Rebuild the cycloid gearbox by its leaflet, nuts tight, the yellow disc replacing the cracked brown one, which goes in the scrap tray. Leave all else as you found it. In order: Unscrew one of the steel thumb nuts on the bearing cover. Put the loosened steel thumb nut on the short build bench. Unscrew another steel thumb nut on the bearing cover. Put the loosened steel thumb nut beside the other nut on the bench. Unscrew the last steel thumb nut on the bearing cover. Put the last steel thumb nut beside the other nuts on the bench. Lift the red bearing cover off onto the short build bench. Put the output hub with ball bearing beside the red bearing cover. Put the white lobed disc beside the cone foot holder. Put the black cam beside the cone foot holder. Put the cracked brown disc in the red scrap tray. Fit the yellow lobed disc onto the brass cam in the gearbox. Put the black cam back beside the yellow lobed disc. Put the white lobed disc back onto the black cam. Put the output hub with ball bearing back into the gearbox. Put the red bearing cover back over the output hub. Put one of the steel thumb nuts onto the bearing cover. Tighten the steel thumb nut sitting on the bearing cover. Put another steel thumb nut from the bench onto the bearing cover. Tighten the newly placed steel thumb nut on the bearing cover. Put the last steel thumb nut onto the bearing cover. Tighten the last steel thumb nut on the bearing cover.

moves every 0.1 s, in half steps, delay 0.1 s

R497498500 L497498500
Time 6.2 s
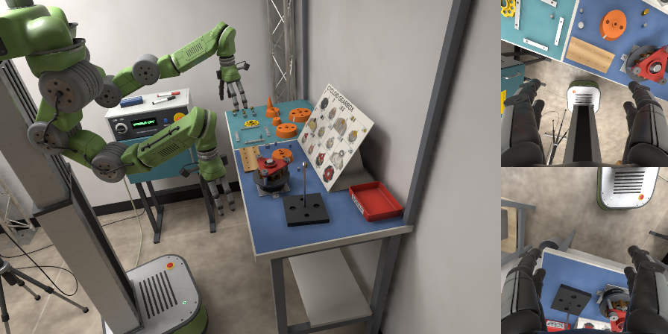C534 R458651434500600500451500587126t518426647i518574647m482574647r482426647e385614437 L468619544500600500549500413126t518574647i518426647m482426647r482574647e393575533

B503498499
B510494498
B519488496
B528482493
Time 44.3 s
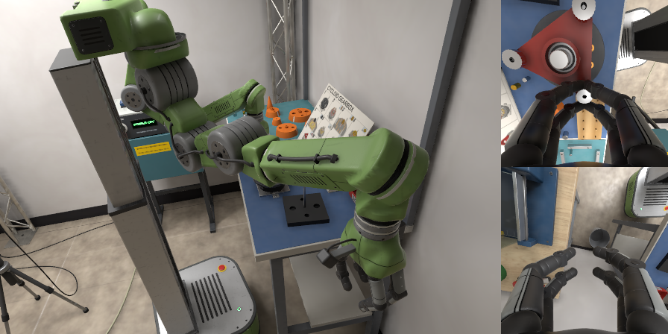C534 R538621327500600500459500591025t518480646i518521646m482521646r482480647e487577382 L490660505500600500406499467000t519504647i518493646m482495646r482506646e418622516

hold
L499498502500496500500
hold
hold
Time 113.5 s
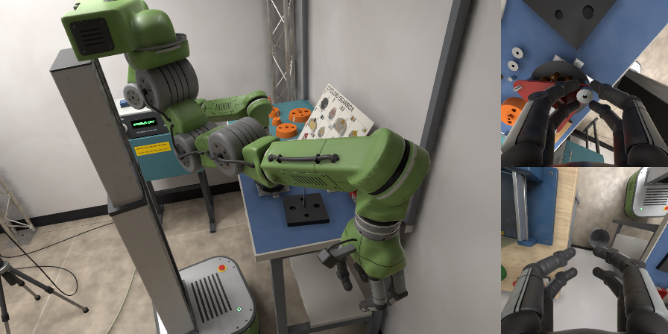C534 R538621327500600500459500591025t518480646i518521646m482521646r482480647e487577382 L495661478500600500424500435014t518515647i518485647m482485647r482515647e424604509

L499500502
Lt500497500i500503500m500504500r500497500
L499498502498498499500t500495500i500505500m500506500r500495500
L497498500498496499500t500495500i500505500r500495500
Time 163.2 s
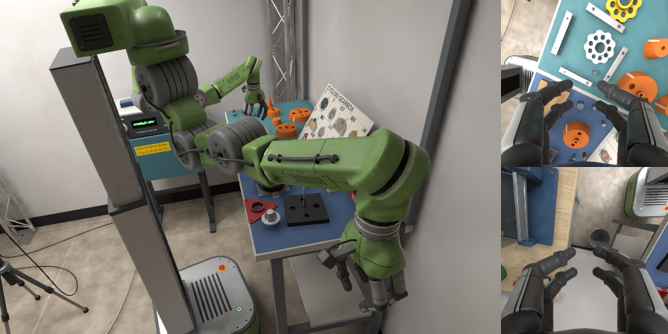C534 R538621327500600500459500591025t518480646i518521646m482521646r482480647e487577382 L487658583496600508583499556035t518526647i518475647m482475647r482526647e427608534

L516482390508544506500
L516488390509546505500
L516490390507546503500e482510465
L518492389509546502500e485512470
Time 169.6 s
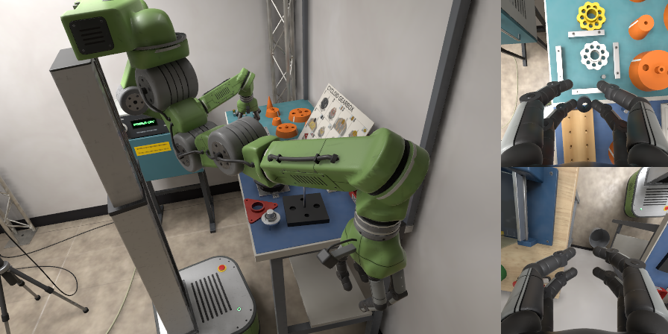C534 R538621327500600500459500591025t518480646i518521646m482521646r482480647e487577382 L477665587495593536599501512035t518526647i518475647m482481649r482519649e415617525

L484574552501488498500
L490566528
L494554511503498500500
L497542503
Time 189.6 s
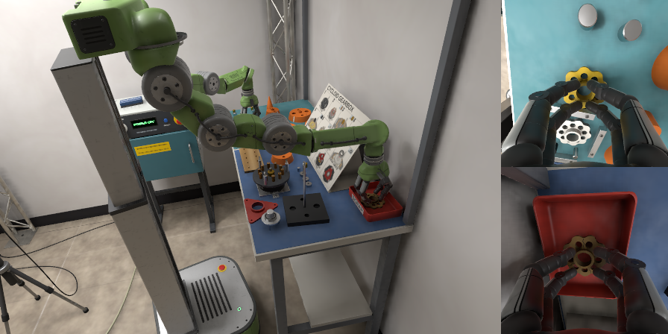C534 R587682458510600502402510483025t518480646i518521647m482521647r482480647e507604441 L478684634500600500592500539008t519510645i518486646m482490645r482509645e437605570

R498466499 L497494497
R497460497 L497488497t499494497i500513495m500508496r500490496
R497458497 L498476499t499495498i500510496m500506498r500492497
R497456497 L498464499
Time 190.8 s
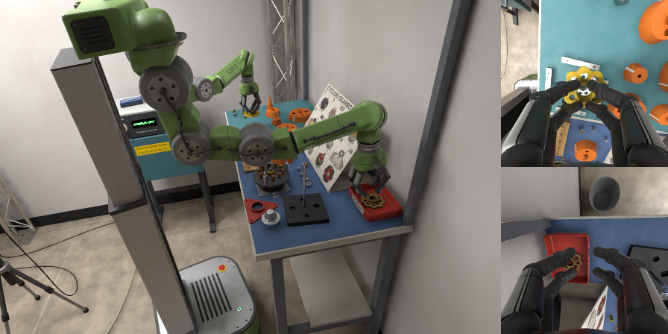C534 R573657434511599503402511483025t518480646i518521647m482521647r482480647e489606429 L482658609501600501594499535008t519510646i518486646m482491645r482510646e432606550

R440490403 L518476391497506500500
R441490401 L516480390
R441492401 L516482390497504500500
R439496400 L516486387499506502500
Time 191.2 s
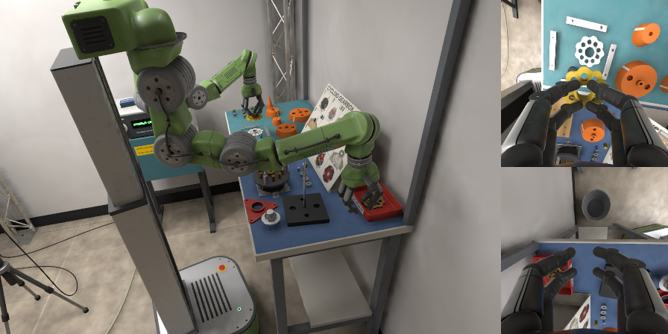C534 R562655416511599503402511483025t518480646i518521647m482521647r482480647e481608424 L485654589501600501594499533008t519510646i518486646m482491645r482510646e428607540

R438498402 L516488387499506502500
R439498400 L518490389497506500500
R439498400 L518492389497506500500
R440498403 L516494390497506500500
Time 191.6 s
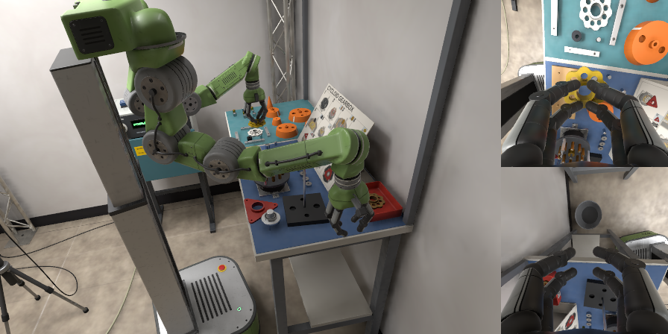C534 R548654392510599503402511483025t518480646i518521647m482521647r482480647e471608417 L489651563500600501596499528008t519510646i518486646m482491645r482510646e423608528

R440500403 L516496390497504500500
R440502403 L516496390499504502500
R443504408 L518498389497506500500
R447508416 L516498387497506500500
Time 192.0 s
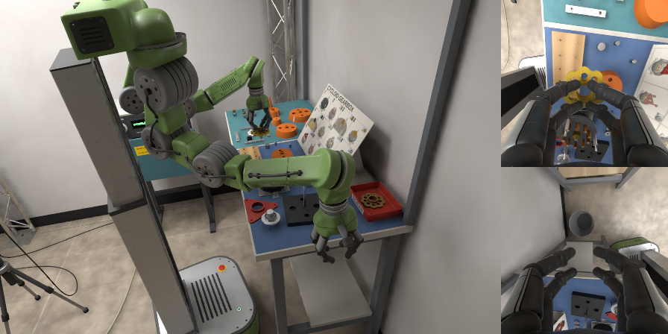C534 R536654372510599503402511483025t518480646i518521647m482521647r482480647e466607412 L493651539500600501597500525008t519510646i518486646m482491645r482510646e421609522

R457512435 L515500389497506500500
R473516457 L516500390498506499500
R486512479 L516500390498506499500
R492506494 L516500390
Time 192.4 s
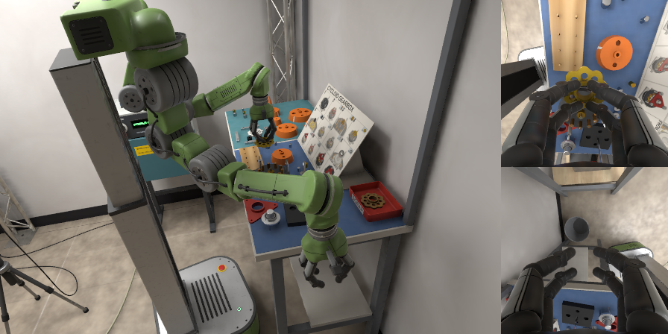C534 R530657362510599503402510483025t518480646i518521647m482521647r482480647e465608409 L496651519500600501598500521008t519510646i518486646m482491645r482510646e422610518

L515502394497504500500
L514506403497506500500
L510516421
L506526448498502499500
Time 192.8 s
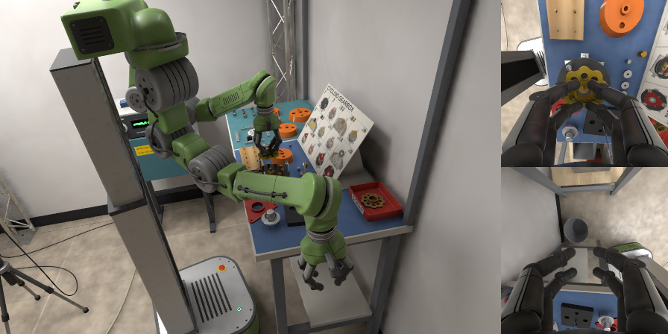C534 R529658361510599503402510483025t518480646i518521647m482521647r482480647e465608409 L500652497499600501598500518008t519510646i518486646m482491645r482510646e428611513

L502532476
L501534493
L497528500t499494498i500512495m500508497r500490496
L496516502t499495498i500510496m500506498r500492497
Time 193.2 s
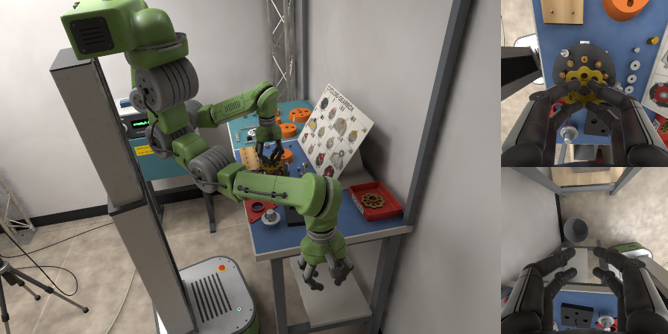C534 R529658361510599503402510483025t518480646i518521647m482521647r482480647e465608409 L501660492500600500599500517008t519510646i518486646m482491645r482510646e429616511

L497506500
hold
hold
hold
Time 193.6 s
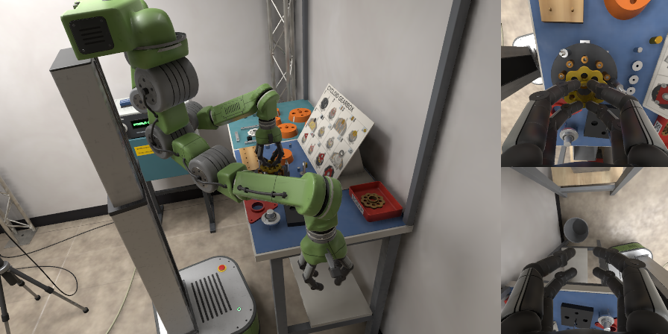C534 R529658361510599503402510483025t518480646i518521647m482521647r482480647e465608409 L501660492500600500599500517008t519510646i518486646m482491645r482510646e429617511

L497500503
hold
hold
R497496503 L497498500
hold
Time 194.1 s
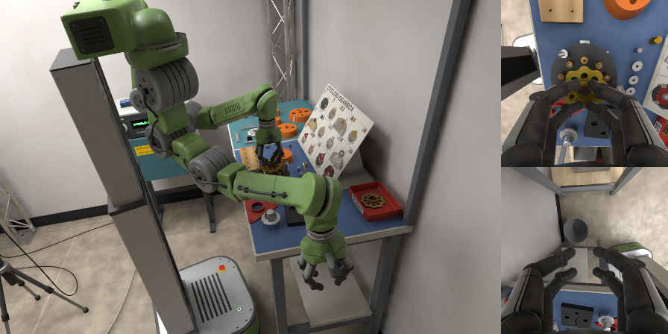C534 R529658362510599503402510483025t518480646i518521647m482521647r482480647e465608409 L501661492500600500599500517008t519510646i518486646m482491645r482510646e429617511

hold
hold
L496504502500504500500
L496508502500506500500
L496510502500506500500
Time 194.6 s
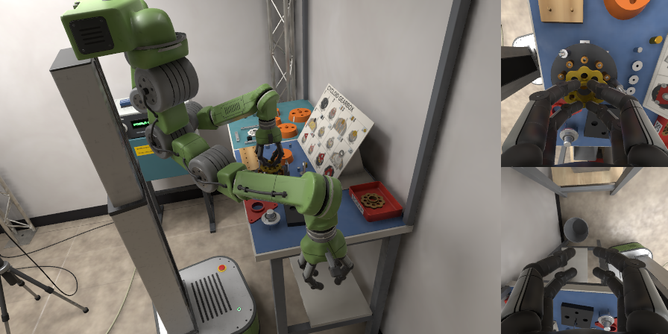C534 R529658362510599503402510483025t518480646i518521647m482521647r482480647e465608409 L501661492500600500599500515008t519510646i518486646m482491645r482510646e428617511

L496510502
L497510500
L497510500
L497512500
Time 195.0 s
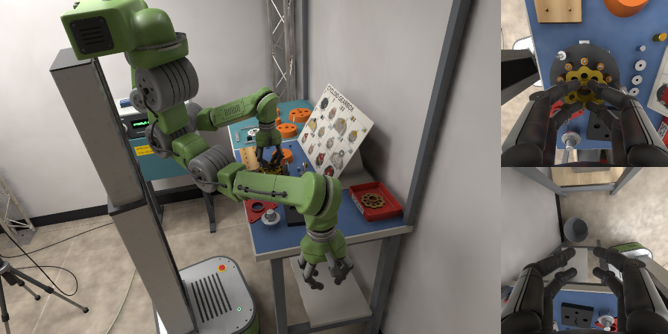C534 R529658362510599503402510483025t518480646i518521647m482521647r482480647e465608409 L501664492500600500599500513008t519510646i518486646m482491645r482510646e428618511

L497512500
L499512502
L497510503
L496506502
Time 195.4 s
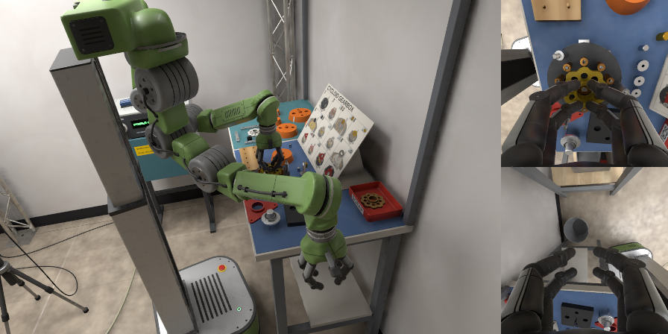C534 R529658362510599503402510483025t518480646i518521647m482521647r482480647e465608409 L501667492500600500599500513008t519510646i518486646m482491645r482510646e428620511

hold
hold
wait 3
L497500503
L496500505
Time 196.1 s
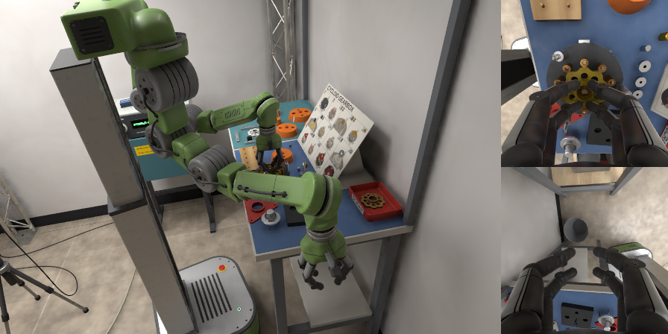C534 R529658362510599503402510483025t518480646i518521647m482521647r482480647e465608409 L501667492500600500599500514008t519510646i518486646m482491645r482510646e428620511

hold
hold
L497504503
L497510503
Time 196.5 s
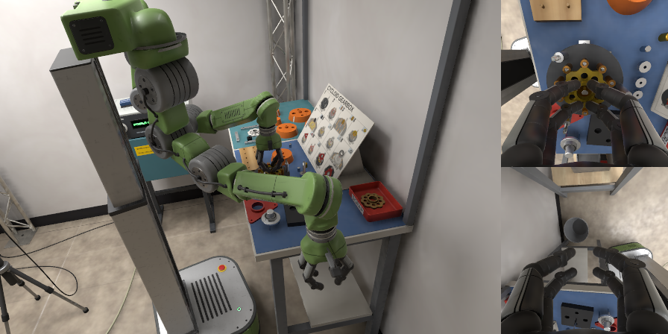C534 R529658362510599503402510483025t518480646i518521647m482521647r482480647e465608409 L500668492500600500599500513008t519510646i518486646m482491645r482510646e427620511

L497512503i500511496m500506497r500492496
L497512503t499493497i500512495m500508496r500490495
Li500514494m500509495r500489494
Lt499492496m500510495r500488494
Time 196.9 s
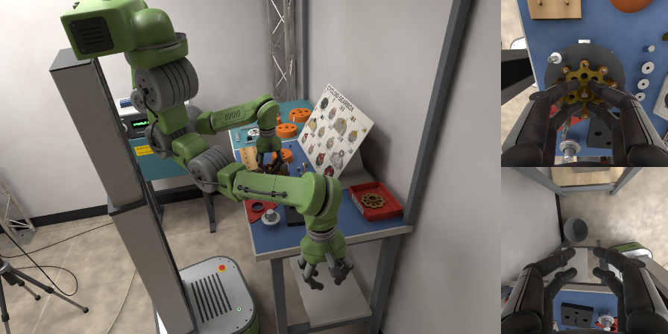C534 R529658362510599503402510483025t518480646i518521647m482521647r482480647e465608409 L500670492500600500599500514008t519510646i518486646m482491645r482510646e427621512

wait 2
Lt499494497i500513494m500508496r500490495
Lt499500499i500505497m500501499r500498498
Lt499507501i500496500m500492501r500507501
L497500503t499510501i500493500m500489502r500511501
Lt500510502i500492501m500488502r500512502
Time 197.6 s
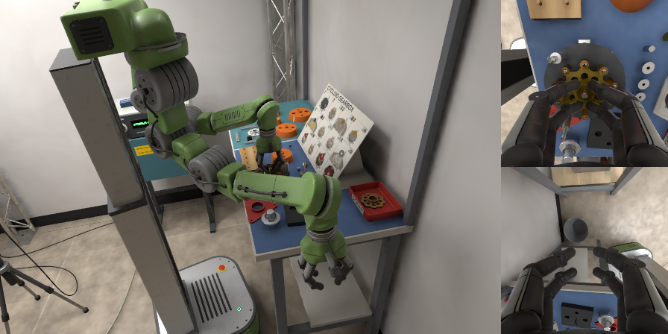C534 R529658362510599503402510483025t518480646i518521647m482521647r482480647e465608409 L501670493500600500599500514012t519514646i518485646m482487645r482512645e427621512

L497500500t500505501i500495501m500494501r500506501
Lt500501500
hold
hold
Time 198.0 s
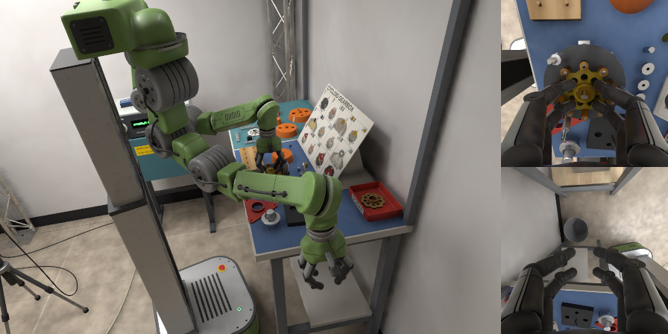C534 R529658362510599503402510483025t518480646i518521647m482521647r482480647e465608409 L500670493500600500599500514026t518521647i518479647m482479647r482521647e427621512

Li500501500
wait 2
L497482500t500505500i500495500m500495500r500505500
L497464500
L497450500
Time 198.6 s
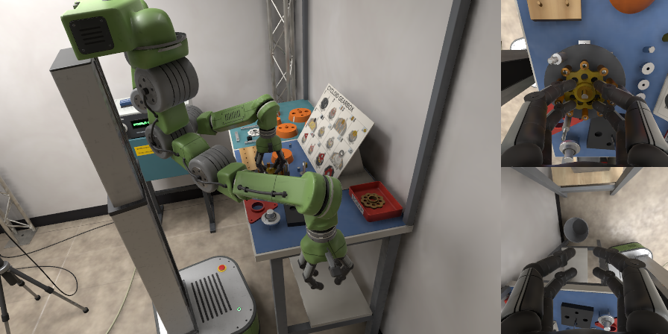C534 R529658362510599503402510483025t518480646i518521647m482521647r482480647e465608409 L500668492500600500599500513029t518523647i518478647m482477647r482523647e427620511

L497446503
L496448512
L492458527503500500500
L485472554507500501500
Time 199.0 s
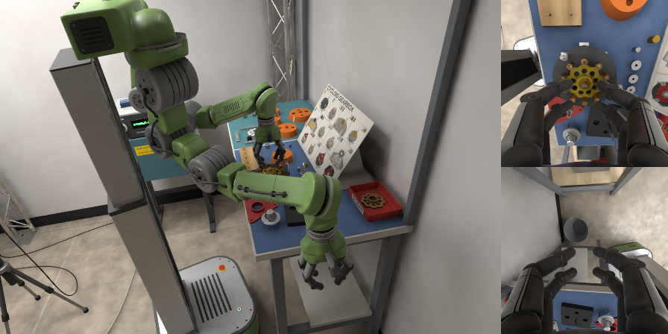C534 R529658362510599503402510483025t518480646i518521647m482521647r482480647e465608409 L500657494500600500599500514035t518525647i518475647m482475647r482526647e427615512

L476484581509500502500
L471492600510498503500
L471496610513498503500
L471498613513498503500
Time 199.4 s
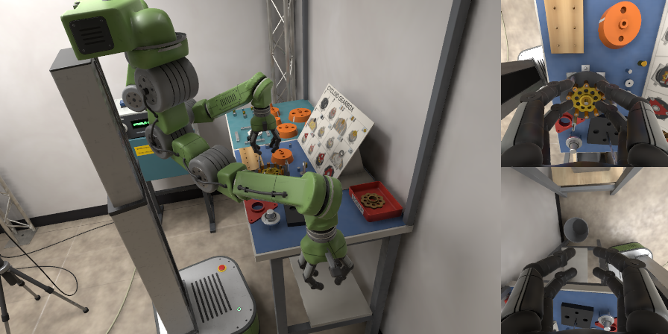C534 R529658362510599503402510483025t518480646i518521647m482521647r482480647e465608409 L496654512499600506599500514035t518525647i518475647m482474647r482526647e421612516

L470500611513498503500
L470502611513498503500e477492512
L470504611514500501500e480496512
L471504613514500501500e484500510
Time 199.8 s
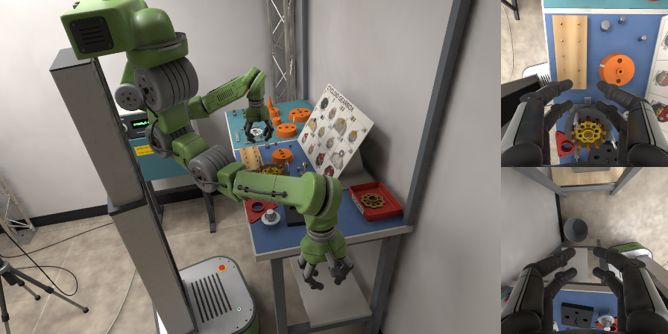C534 R529658362510600503402510483025t518480646i518521647m482521647r482480647e465608409 L490654535498599515599500515035t518525647i518475647m482474647r482526647e416611519

L470508611514498501500e490504510
L471508613514498501500
L470512611513498503500
L470514611513498503500
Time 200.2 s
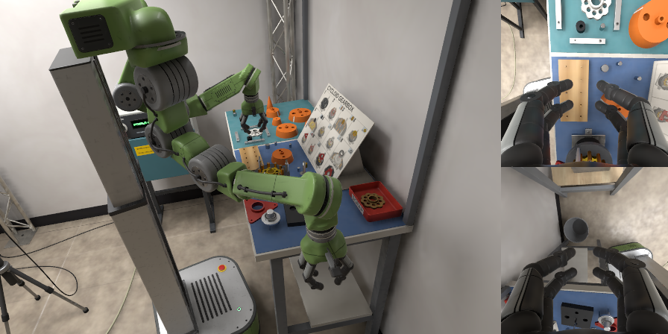C534 R529658362510599503402510483025t518480646i518521647m482521647r482480647e465608409 L485655556497597522599500516035t518525647i518475647m482474647r482526647e415612521

L470518611514498501500
L471524610514500501500
L472532606514500501500
L477544589512498502500
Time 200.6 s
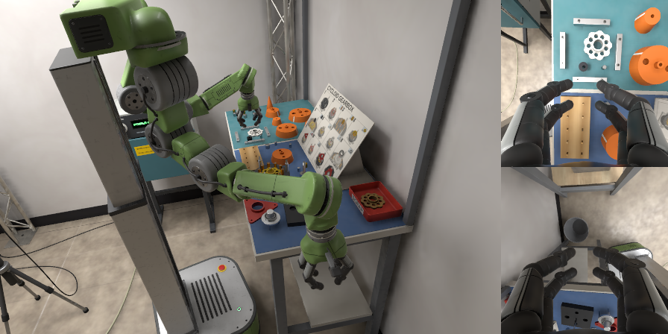C534 R529658362510599503402510483025t518480646i518521647m482521647r482480647e465608409 L478660582494595531599500517035t518525647i518475647m482474647r482526647e416615525

L481552569510498500500
L487550541
L495540516
L497524503
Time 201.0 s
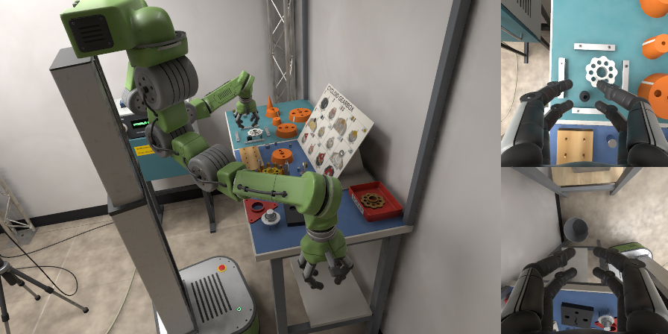C534 R529658362510599503402510483025t518480646i518521647m482521647r482480647e465608409 L475669595493593535598501518035t518525647i518475647m482474647r482526647e417618527

L498512499
hold
hold
L499500502
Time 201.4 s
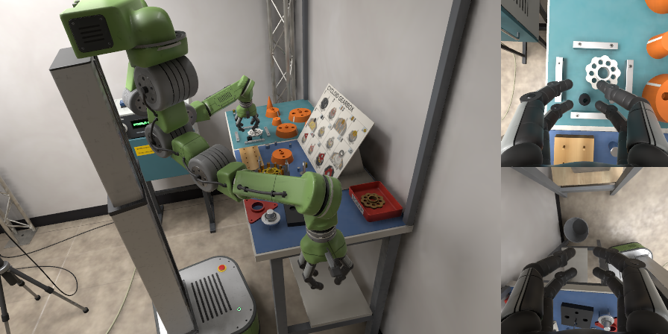C534 R529658362510599503402510483025t518480646i518521647m482521647r482480647e465608409 L475673595493593536598500518035t518525647i518475647m482474647r482526647e417620527

hold
L499502502
L497512500
L497526500
L497538500
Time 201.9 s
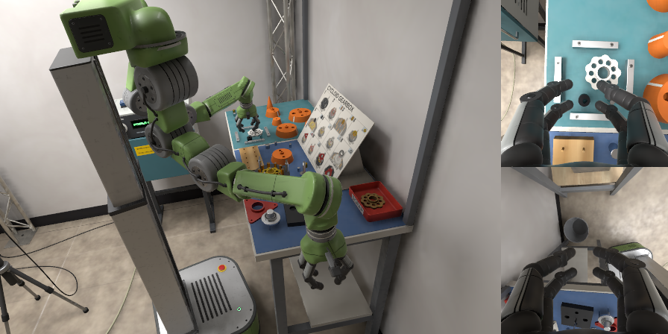C534 R529658362510599503402510483025t518480646i518521647m482521647r482480647e465608409 L475675595493593536598500518035t518525647i518475647m482474647r482526647e417620527

L500542500
L500536500
L497526500
L497514500
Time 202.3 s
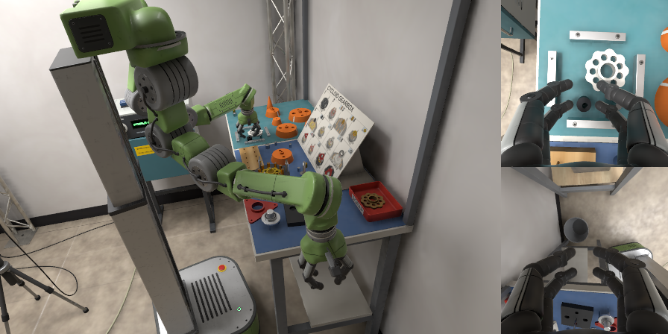C534 R529658362510599503402510483025t518480646i518521647m482521647r482480647e465608409 L475683595493593536598500518035t518525647i518475647m482474647r482526647e417623527

hold
hold
hold
Lm500504501r500496501
hold
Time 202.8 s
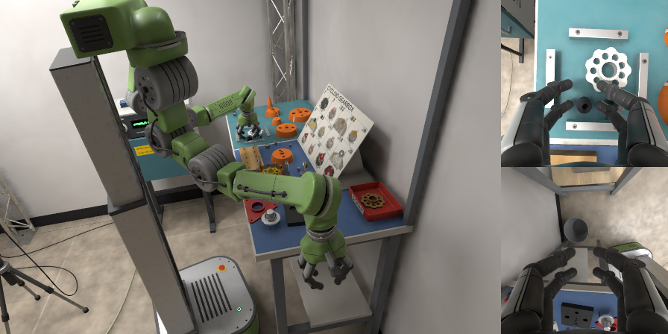C534 R529658362510599503402510483025t518480646i518521647m482521647r482480647e465608409 L475684595493593536598500518035t518525647i518475647m482474647r482526647e417623527

Lm500504501r500496501
Lm500504501r500496501
Lm500504501r500496501
Lm500505500r500495500
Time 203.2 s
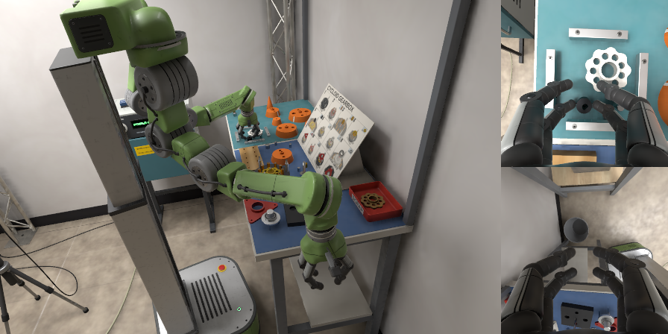C534 R529658362510599503402510483025t518480646i518521647m482521647r482480647e465608409 L475684595493593536598500518035t518525647i518475647m482480648r482520648e417623527

Lm500506500r500494500
Lm500507499r500493499
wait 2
L497486500
L497470500
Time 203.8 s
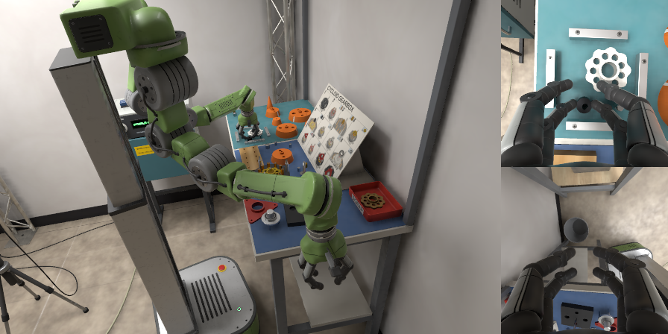C534 R529658362510599503402510483025t518480646i518521647m482521647r482480647e465608409 L475683595493593536598500518035t518525647i518475647m482481649r482519649e417623527

L498456499
L499446494502502501500
L505432478502506501500
L510422459500510500500
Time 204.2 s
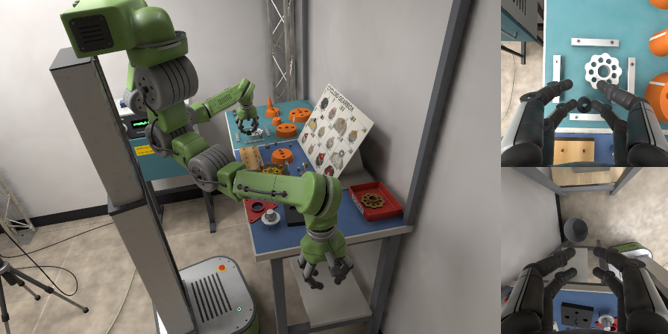C534 R529658362510599503402510483025t518480646i518521647m482521647r482480647e465608409 L475674594494593537599500517035t518525647i518475647m482481649r482519649e416621527

L516424438500514500500
L519436423499518502500
L523450411499520502500
L525462405497522500500
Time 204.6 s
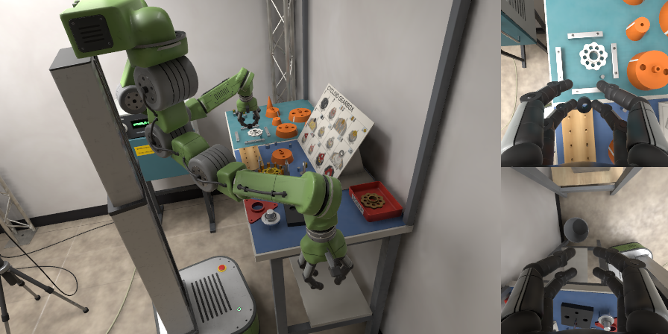C534 R529658362510599503402510483025t518480646i518521647m482521647r482480647e465608409 L479659580498593538600500506035t518525647i518475647m482481649r482519649e413617523

L526470400497522500500
L526476400499524502500
Re500502500 L524482399499524502500e489484488
L526486398498524499500
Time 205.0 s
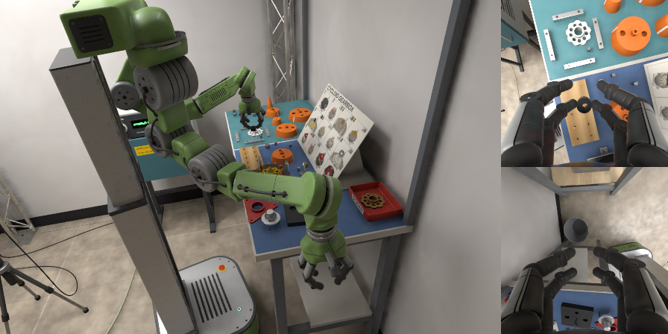C534 R529658362510600503402510483025t518480646i518521647m482521647r482480647e465608409 L486652556505593538599500487035t518525647i518475647m482481649r482519649e410613519

L526490398498524499500
L526492398497524500500
L526494398497524500500
L527496396497524500500
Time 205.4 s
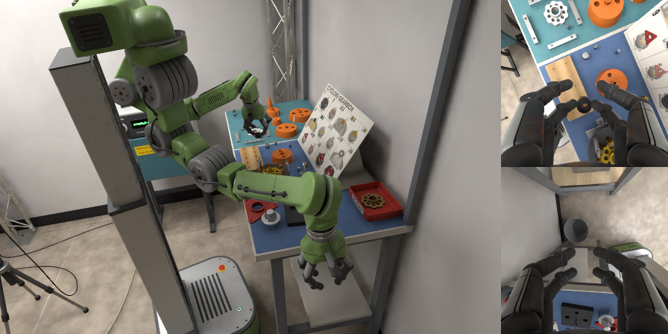C534 R529658362510599503402510483025t518480646i518521647m482521647r482480647e465608409 L492650535511593536595500470035t518525647i518475647m482481649r482519649e411612517

L527498396498524499500
L527500396498526499500
L526500398497526500500
L525502402497524500500
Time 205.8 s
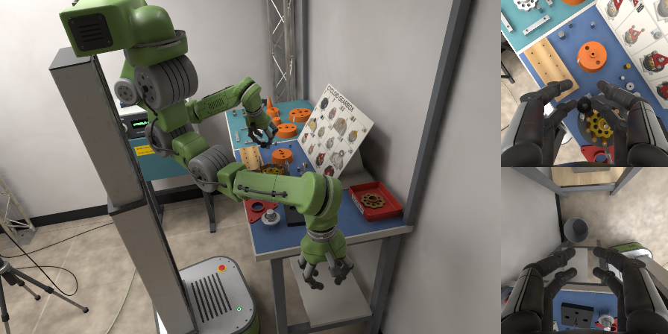C534 R529658362510600502402510483025t518480646i518521647m482521647r482480647e465608409 L498650513517593534588500453035t518525647i518475647m482481649r482519649e416611514

L522508415498520499500
L515516433498516499500
L508530461498510499500
L502538481
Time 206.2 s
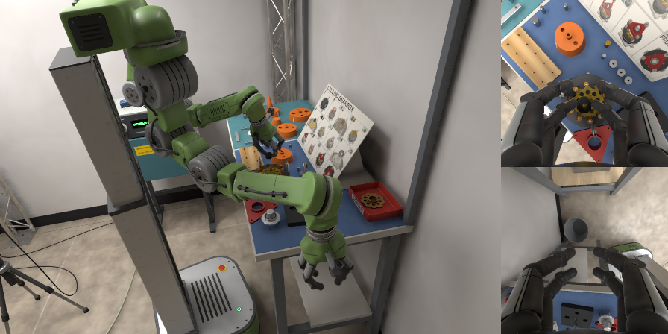C534 R529658362510599503402510483025t518480646i518521647m482521647r482480647e465608409 L502653499521593532583500444035t518525647i518475647m482481649r482519649e420612510

L499538494
L497530500
L496522502
L497512500
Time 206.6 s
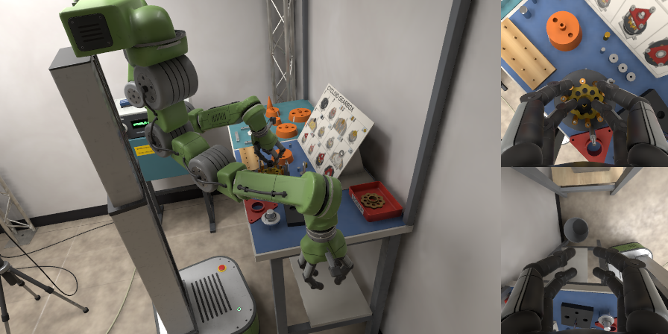C534 R529658362510599503402510483025t518480646i518521647m482521647r482480647e465608409 L502661497521593531582500443035t518525647i518475647m482481649r482519649e420616510

hold
hold
hold
L497502500
L497506500499502502500
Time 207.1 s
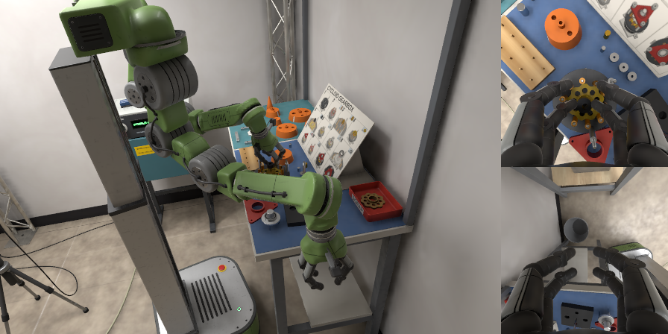C534 R529658362510599503402510483025t518480646i518521647m482521647r482480647e465608409 L503662497521593531582500443035t518525647i518475647m482481649r482519649e420616510

L497508500
L497508500
L497508500
L497506500
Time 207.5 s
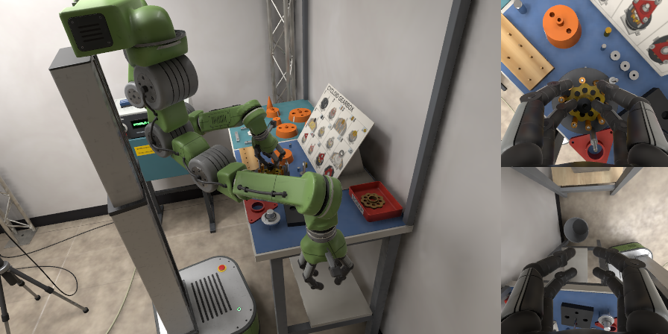C534 R529658362510599503402510483025t518480646i518521647m482521647r482480647e465608409 L503663497521593530582500443035t518525647i518475647m482481649r482519649e420616510

hold
hold
hold
L499504502
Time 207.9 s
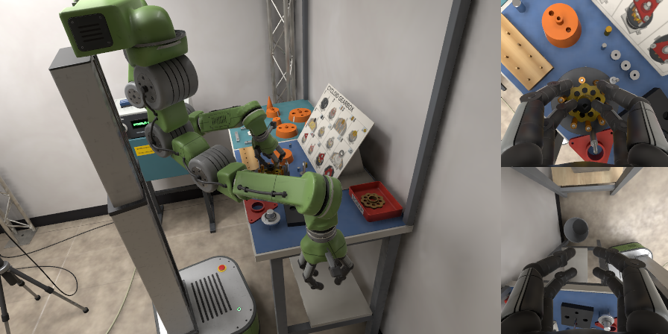C534 R529658362510599503402510483025t518480646i518521647m482521647r482480647e465608409 L503664497521593530582500443035t518525647i518475647m482481649r482519649e420617510

L499506502
L496508502
L496506502
hold
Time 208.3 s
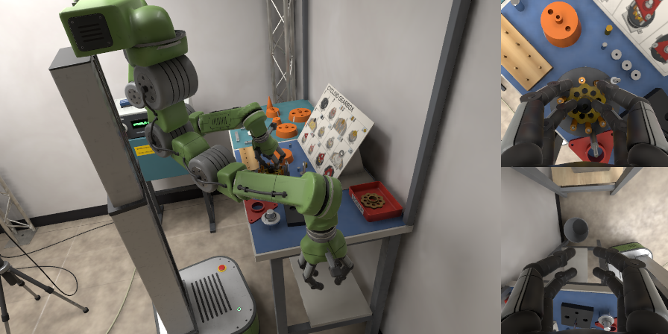C534 R529658362510599503402510483025t518480646i518521647m482521647r482480647e465608409 L503666497521593530582500442035t518525647i518475647m482481649r482519649e420617510

hold
L497500500
hold
Lm500505499r500495499
